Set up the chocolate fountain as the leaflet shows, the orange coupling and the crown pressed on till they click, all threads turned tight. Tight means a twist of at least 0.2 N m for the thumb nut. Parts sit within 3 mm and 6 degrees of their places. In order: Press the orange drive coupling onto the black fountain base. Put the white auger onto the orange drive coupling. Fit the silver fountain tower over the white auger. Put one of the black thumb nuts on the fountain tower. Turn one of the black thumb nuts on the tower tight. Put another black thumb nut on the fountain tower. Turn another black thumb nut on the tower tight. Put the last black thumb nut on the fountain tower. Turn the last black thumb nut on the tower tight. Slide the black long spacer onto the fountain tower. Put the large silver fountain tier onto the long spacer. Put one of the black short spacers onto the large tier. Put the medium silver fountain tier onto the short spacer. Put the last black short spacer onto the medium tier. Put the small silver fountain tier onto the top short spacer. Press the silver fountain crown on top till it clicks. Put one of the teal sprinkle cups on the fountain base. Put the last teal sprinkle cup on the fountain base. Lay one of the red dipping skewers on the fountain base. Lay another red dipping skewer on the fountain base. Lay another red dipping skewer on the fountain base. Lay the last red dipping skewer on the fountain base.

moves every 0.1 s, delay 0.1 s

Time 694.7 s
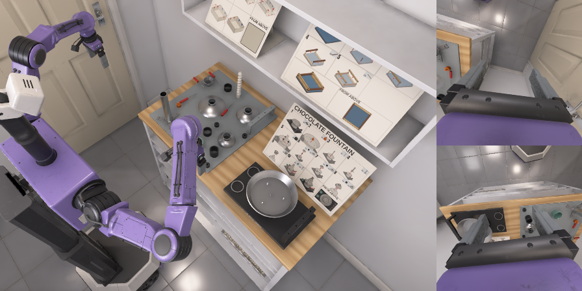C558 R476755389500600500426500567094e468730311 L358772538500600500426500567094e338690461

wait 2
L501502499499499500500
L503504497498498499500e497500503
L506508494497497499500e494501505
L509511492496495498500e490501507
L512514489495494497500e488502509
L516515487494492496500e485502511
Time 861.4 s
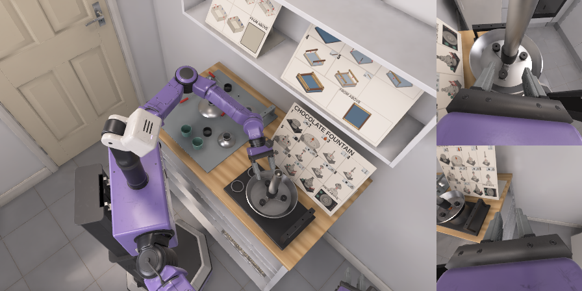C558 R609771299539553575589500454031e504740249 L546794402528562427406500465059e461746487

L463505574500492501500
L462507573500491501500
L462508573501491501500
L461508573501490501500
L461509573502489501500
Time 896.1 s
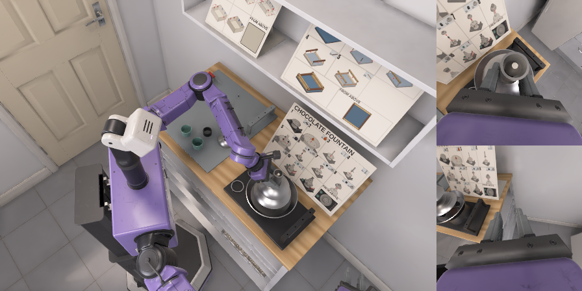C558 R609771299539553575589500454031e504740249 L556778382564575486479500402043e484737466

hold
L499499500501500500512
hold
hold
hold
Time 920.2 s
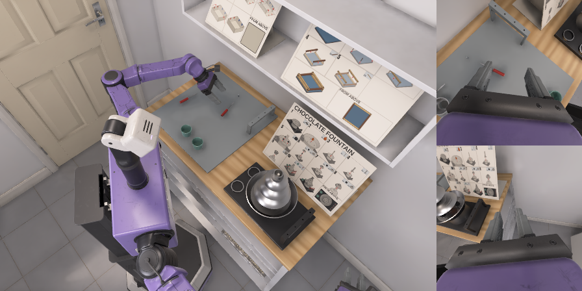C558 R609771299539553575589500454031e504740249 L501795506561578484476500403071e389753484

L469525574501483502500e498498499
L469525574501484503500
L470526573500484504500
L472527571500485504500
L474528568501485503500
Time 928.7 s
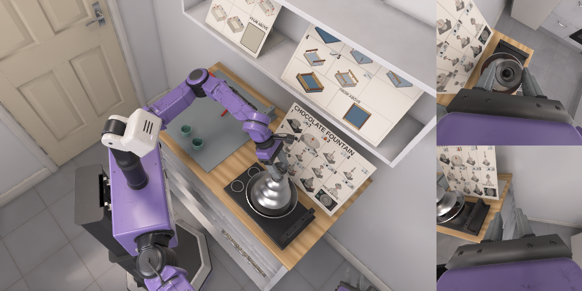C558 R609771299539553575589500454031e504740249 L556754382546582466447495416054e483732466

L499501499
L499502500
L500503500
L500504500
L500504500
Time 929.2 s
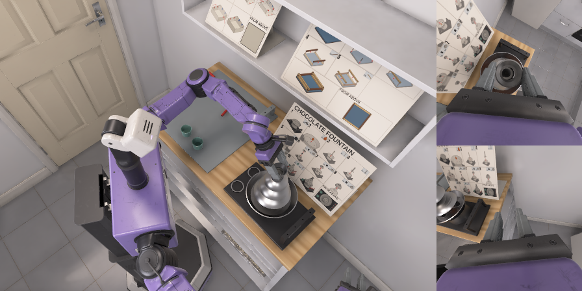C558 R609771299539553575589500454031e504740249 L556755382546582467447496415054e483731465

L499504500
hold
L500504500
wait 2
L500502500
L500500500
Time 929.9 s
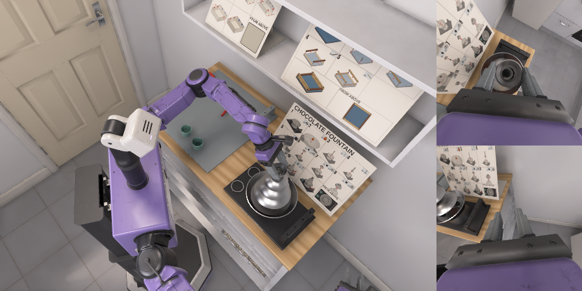C558 R609771299539553575589500454031e504740249 L556755382547582467447497415054e483732466

L500498500
L500497500
hold
hold
hold
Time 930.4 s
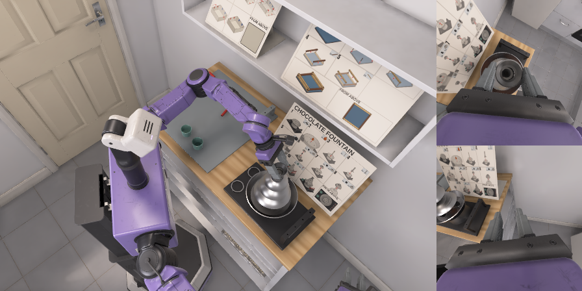C558 R609771299539553575589500454031e504740249 L556755382546582467447496415054e483731465

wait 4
L499499501501500500500
L500500501
hold
L500502501
L500503500
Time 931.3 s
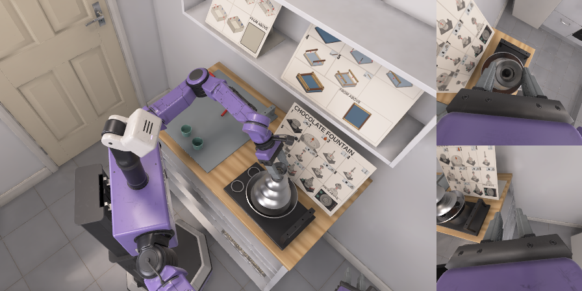C558 R609771299539553575589500454031e504740249 L556755382546583468447497415054e483731465

L500503500
L500503500
L499503500
hold
hold
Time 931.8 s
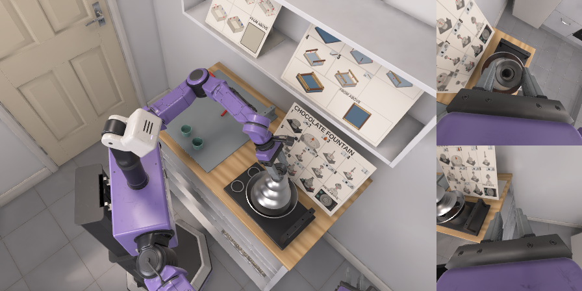C558 R609771299539553575589500454031e504740249 L556756382546583468447497415054e483731465

hold
hold
L500503500
L500507500
L500509500
L499508500
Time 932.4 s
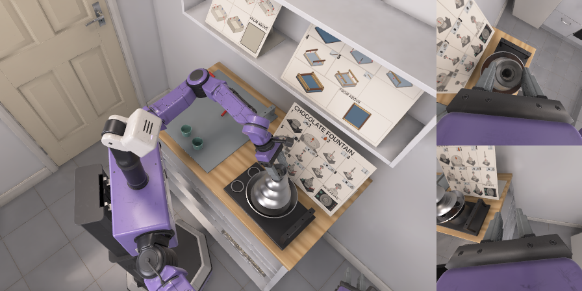C558 R609771299539553575589500454031e504740249 L556757382546583468447497415054e483732466

L499506500
hold
hold
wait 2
L500504500500500502500
L500502500
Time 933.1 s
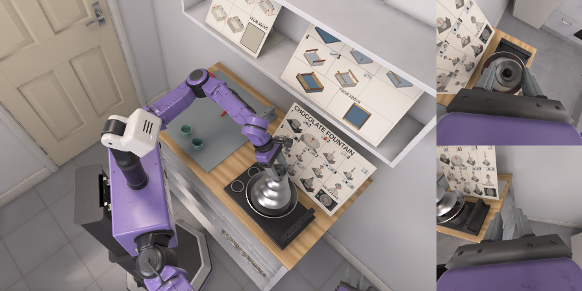C558 R609771299539553575589500454031e504740249 L556758382547582468447498415054e483732466

L500501500
L500500500
L500499500
L500498500
hold
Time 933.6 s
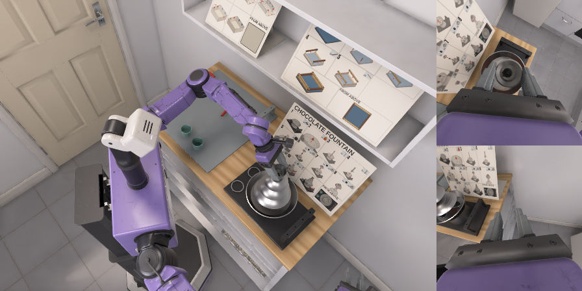C558 R609771299539553575589500454031e504740249 L556758382546583469447498416054e483732465

hold
L500498500499500500513
hold
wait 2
L496494503
L490485507
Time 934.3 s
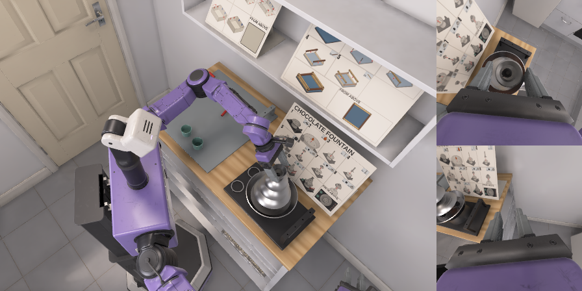C558 R609771299539553575589500454031e504740249 L556758382546583468447497416067e483732465

L482480514500503499500
L474483522500508499500
L465495533500515500503
L456509544501523500500
L449522553501530500500
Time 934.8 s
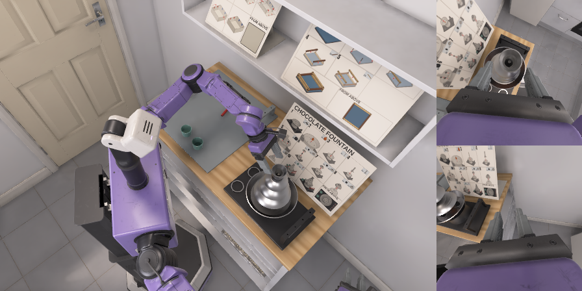C558 R609771299539553575589500454031e504740249 L548752388544582465440498420070e477731472

L445531557501534500500
L443534559500534501500
L443537558500532501500
L444538558500529501500
L445539558500527500500
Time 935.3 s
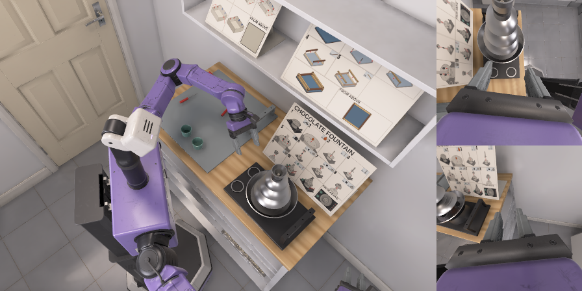C558 R609771299539553575589500454031e504740249 L524765413523582449410499457070e445744493

L446539558500523500500
L446540559500520500500
L446541559500517501500
L447541559500516501500
L447541558500515501500e442502488
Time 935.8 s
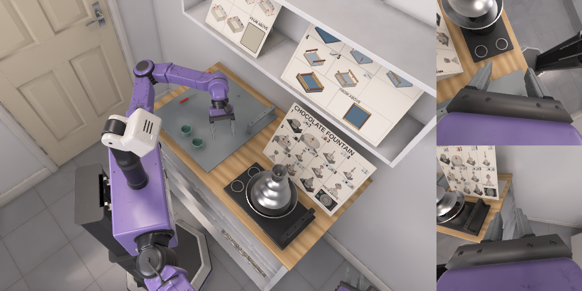C558 R609771299539553575589500454031e504740249 L503779435509582444401500484070e421749495

L447542558501515501500e448498486
L447542559501514501500e454494485
L447542559501514501500e461491485
L447542559500514501500
L447543558501514500500
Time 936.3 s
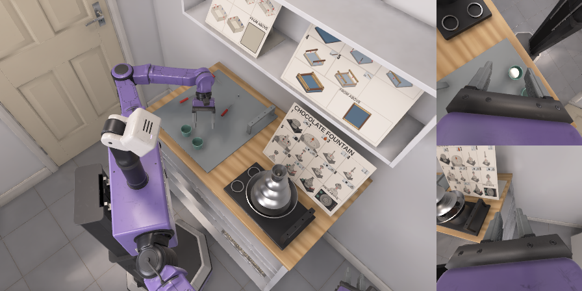C558 R609771299539553575589500454031e504740249 L481796459498582442400500504070e399748489

L453541550501512500500
L461538539501510501500
L473532524501507501500
L485526511
L494518502
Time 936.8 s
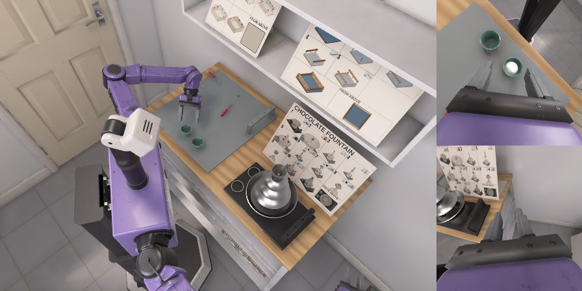C558 R609771299539553575589500454031e504740249 L463813478489582443402501520070e392745486

L498510499
hold
L499501500500500500500
L500500500
hold
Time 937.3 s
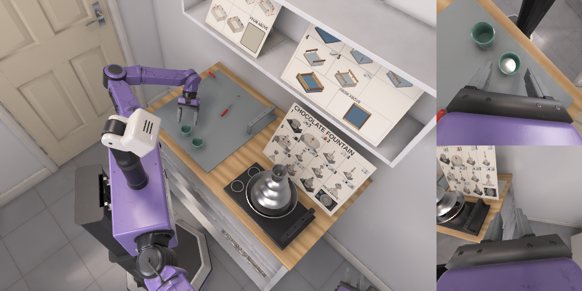C558 R609771299539553575589500454031e504740249 L462817479488582444402500522070e392746486

L500502498
L498511492
L496521485
L495524483
L496521485
L497513491
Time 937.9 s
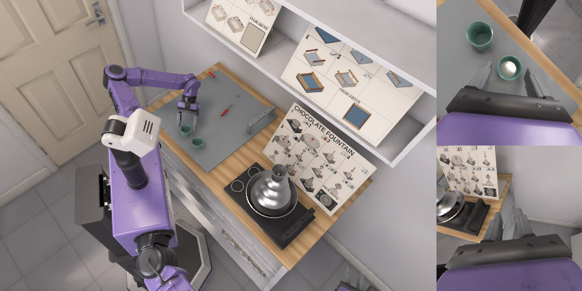C558 R609771299539553575589500454031e504740249 L461823475488582444402500522070e392746486

hold
hold
L500500500500500500460
L500500500500500501460
L500500500500500501460
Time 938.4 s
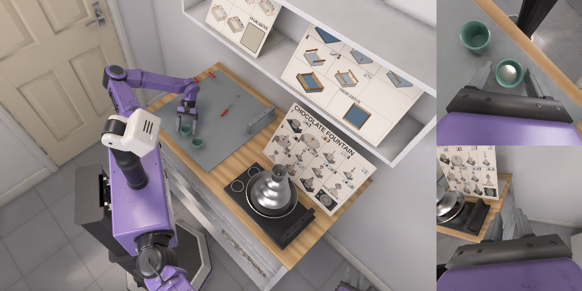C558 R609771299539553575589500454031e504740249 L460826473488582444402500521059e392747486

L500500500500500500490
L500500500500500500490
L500500500500500500490
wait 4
L501489500
L504477498
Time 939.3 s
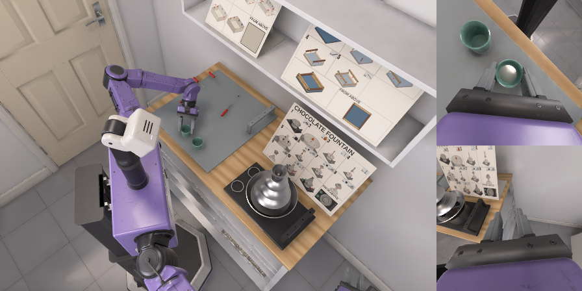C558 R609771299539553575589500454031e504740249 L460826473487582444402499521052e392747486

L516466492
L530462483e513500507
L547463473500499500500
L559467466499497500500
L567474460499494499500
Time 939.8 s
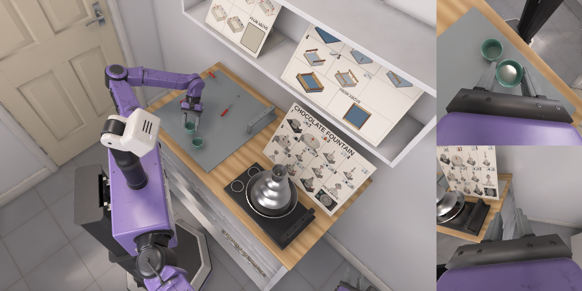C558 R609771299539553575589500454031e504740249 L468813468487582444402499521052e395747488

L570481456499490499500
L571487453500487499500
L572491451500484499500
L572494450500483499500
L572496450499482499500
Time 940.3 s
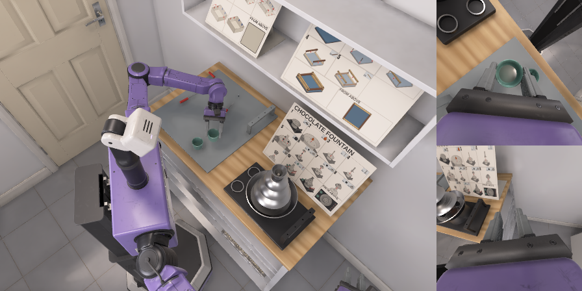C558 R609771299539553575589500454031e504740249 L497806451494582443400499508052e418751495

L572498450499481499500e561508496
L571500451500480498500e560509492
L567503453500481498500e557511488
L560508458500482498500
L545515469499487499500
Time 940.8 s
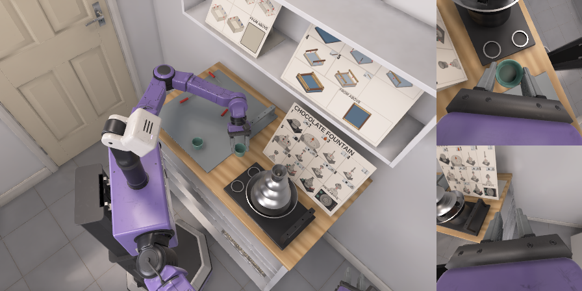C558 R609771299539553575589500454031e504740249 L527805430509582444402499482052e444754493

L529521481499491499500
L514523492500495499500
L505523498
L501521501
L499519501
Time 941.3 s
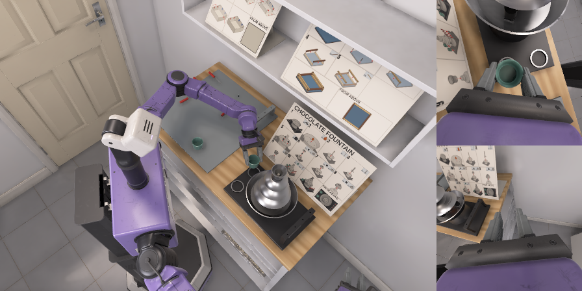C558 R609771299539553575589500454031e504740249 L540813422517582445405500470052e456758489

L499517500
L500515500
L500510500
hold
hold
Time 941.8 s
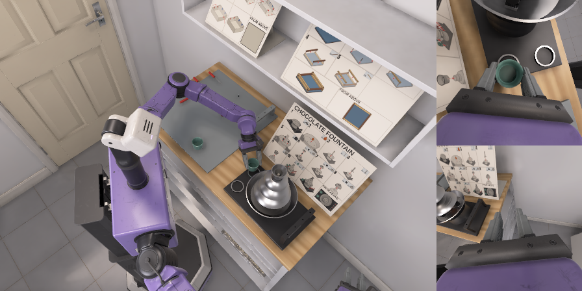C558 R609771299539553575589500454031e504740249 L539819422517582445405500470052e456760489

hold
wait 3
L502500493
L505500486
L506500483
L505500486
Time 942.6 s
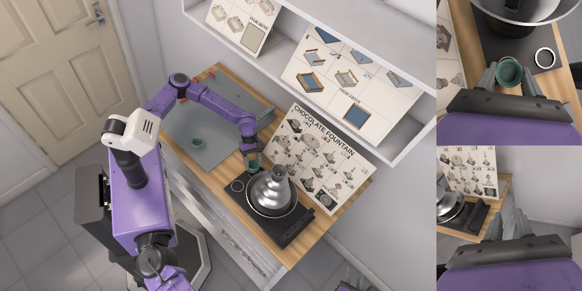C558 R609771299539553575589500454031e504740249 L540820419517582445405500470052e457760488

L502500492
hold
L499502499
L500504500
L500507500
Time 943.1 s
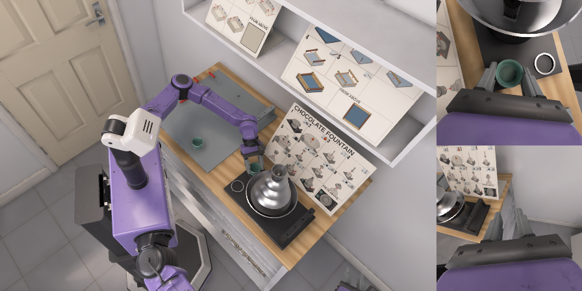C558 R609771299539553575589500454031e504740249 L541820416517582445405500470052e460761487

L500507500
L500507500
L500506500
L500505500
hold
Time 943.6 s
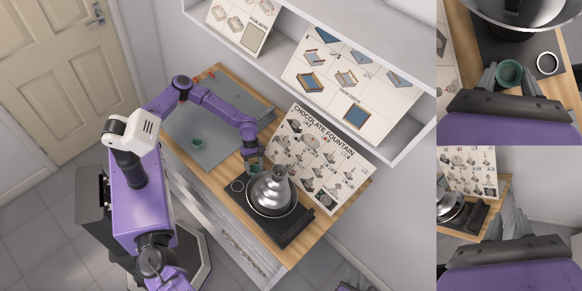C558 R609771299539553575589500454031e504740249 L541823416517582445405500470052e460762487

hold
hold
L500500500500500500513
hold
hold
hold
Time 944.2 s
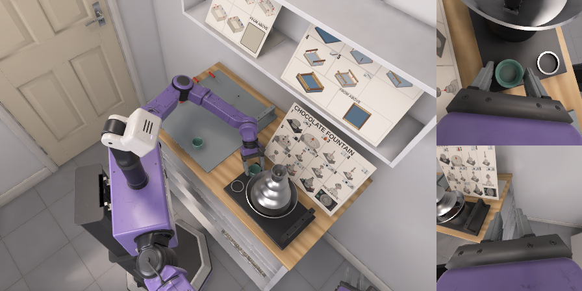C558 R609771299539553575589500454031e504740249 L541824416517582445405500470065e460762487

L498494504
L495482512
L487473522500503500504
L476470530500509500500
L460476537500517500500
L445484542500525500500
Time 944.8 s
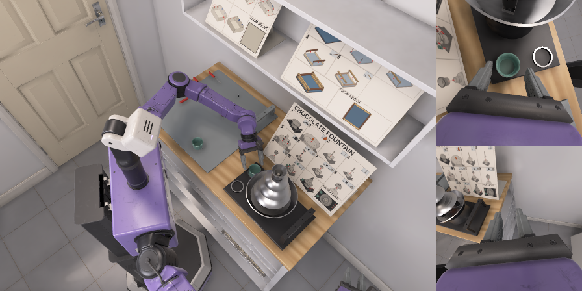C558 R609771299539553575589500454031e504740249 L538817422516582445404500473069e455758489

L433491546500530501500
L427494548501532501500
L425495549501531501500
L424496548501531501500
L424498547500530501500
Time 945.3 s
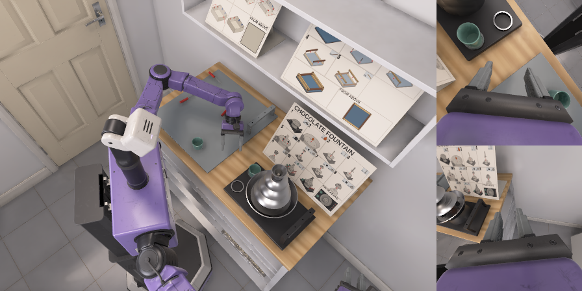C558 R609771299539553575589500454031e504740249 L512812441494583444401501511069e435753495

L425500546500530502500
L434504540499526502500
L448510529499521502500
L465515516499514502500
L480518506
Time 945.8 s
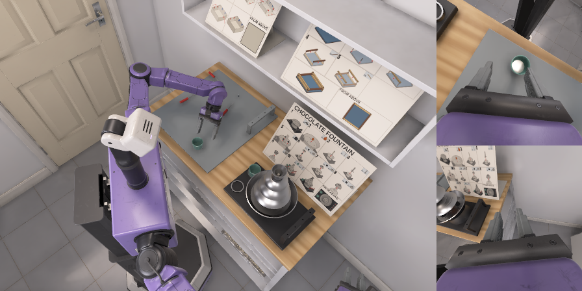C558 R609771299539553575589500454031e504740249 L483812458474582450412501548069e415752494

L491515500
hold
hold
hold
hold
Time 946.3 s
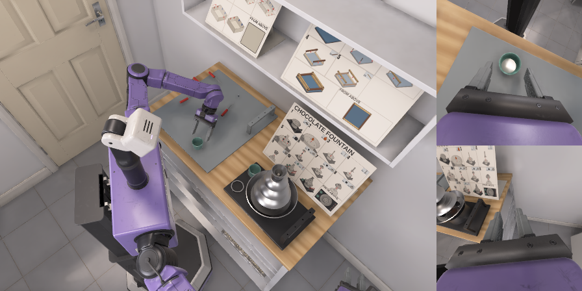C558 R609771299539553575589500454031e504740249 L478817459469582451416500554069e414752494

L495512494501500500500
L490522488
L488526485
L490521487
L495513493
hold
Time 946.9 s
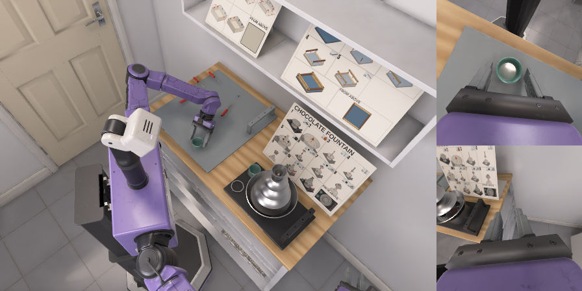C558 R609771299539553575589500454031e504740249 L474825455469582452416499554069e413752494

hold
L500500500500500500460
L500500500500500500460
L500499500500500500460
L500500500500500500490
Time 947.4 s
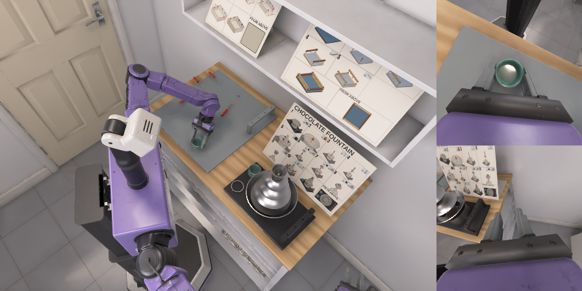C558 R609771299539553575589500454031e504740249 L474826454469582452416499554052e413752494

L500500500500500500490
L500500500500500500490
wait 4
L500489499
L502478496500499499500
L512471486500497499500
L523472473500495500500
L538476457500490501500
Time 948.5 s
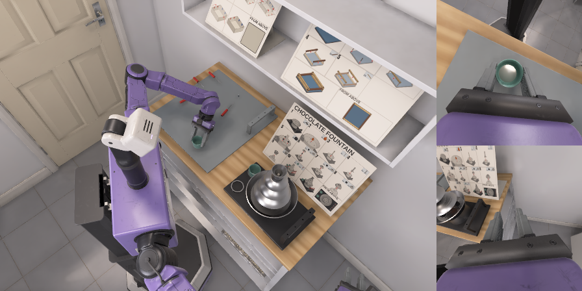C558 R609771299539553575589500454031e504740249 L476819452471582452415500552052e414752494

L550480446499484500500
Re501500500 L557483438499475499500e545504503
L560484435499467499500e542505500
L560484434499462499500e541506498
L559484435498462499500e544505495
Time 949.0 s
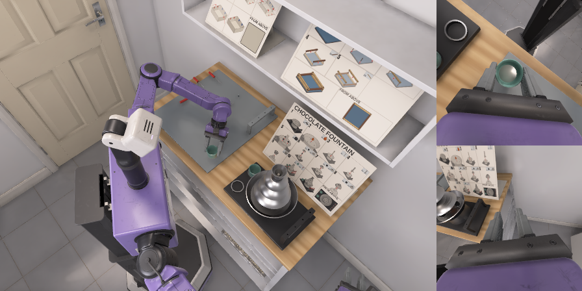C558 R609772299539553575589500454031e504740249 L495812432482583447405499530052e429753495

L556487439498469499500e548507492
L551491445498478499500e553506487
L539501459499487499500
L525510473499493499500
L512518487
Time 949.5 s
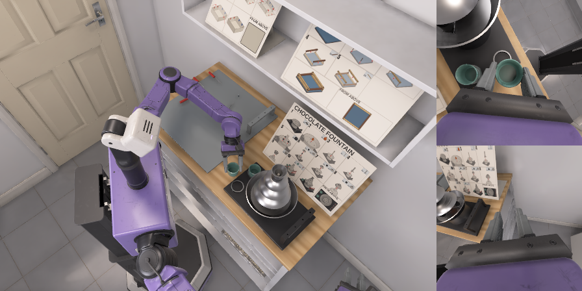C558 R609771299539553575589500454031e504740249 L517808408505582443401499490052e450755492

L504520495
L501520500500499499500
L500520501
L500518500
L500515500
